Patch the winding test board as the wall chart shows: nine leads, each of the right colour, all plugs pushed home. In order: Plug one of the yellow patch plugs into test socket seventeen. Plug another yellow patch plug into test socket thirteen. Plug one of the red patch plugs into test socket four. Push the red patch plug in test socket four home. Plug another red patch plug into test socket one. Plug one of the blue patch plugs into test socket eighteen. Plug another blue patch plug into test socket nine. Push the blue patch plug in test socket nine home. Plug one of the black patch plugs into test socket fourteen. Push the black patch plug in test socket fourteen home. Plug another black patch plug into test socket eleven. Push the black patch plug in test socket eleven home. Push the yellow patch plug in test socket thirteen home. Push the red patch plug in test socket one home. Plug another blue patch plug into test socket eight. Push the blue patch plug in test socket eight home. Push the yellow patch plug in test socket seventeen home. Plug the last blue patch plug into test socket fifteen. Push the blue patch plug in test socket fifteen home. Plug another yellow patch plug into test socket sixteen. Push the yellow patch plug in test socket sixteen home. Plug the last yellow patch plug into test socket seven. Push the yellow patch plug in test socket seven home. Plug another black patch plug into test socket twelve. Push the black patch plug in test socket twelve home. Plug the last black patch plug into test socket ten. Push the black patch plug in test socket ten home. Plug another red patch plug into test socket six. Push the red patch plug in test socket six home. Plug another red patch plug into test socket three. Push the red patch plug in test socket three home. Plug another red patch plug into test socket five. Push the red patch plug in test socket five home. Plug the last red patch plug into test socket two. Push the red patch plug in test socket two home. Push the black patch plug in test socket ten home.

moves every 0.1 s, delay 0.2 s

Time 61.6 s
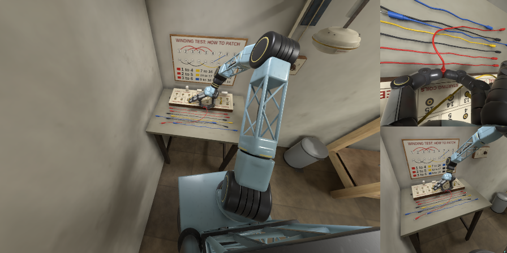C554 R528681431460588473408462514003t500485659i530626656m500511661r470622660e573544361

R502498504513505499500r500505496
R502498503513505499500r500502498
R501498503512505499500
R501498501510504499500r500501499
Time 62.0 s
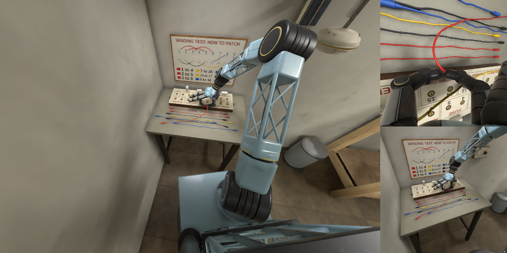C554 R529680433461592494409462514003t500485659i530627655m500511661r470627655e575536353

R500498501506502499500
R500498499
R501492495
R502484489499498499500
